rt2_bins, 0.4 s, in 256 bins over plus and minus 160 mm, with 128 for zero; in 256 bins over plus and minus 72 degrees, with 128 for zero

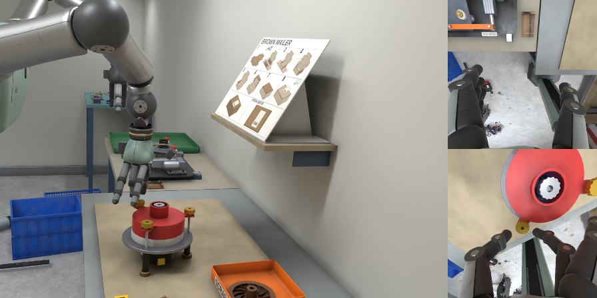R 449 -170 173, 1 0 -100, -39 -92 0, 36, tips 0 -28 145, 23 102 129, 0 26 147, -23 103 129. L 398 392 312, 0 0 -100, 0 -100 0, 126, tips 0 76 145, 23 -74 147, 0 -74 147, -23 -74 147. Base. Camera 372 -1280 572, 25 94 -23, 97 -24 8

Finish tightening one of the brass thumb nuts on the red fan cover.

0 128 127 116 128 128 128 197 128 130 128 128 128 128 128 127 128 128 127 128 128 128 128 128 128 128 0 128 128 128 128 128 128 128 128 128 128 128 128 128 128 128
